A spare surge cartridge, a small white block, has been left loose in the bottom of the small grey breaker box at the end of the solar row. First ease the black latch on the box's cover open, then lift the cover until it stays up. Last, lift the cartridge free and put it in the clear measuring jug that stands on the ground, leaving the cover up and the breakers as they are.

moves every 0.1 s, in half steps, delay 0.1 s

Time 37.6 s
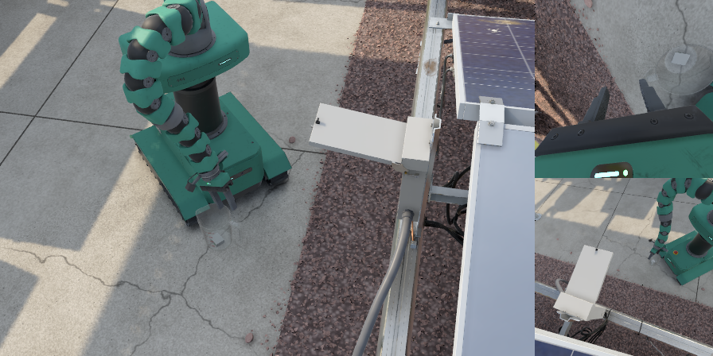C548 R438901579531589467423544547053e393789590

done
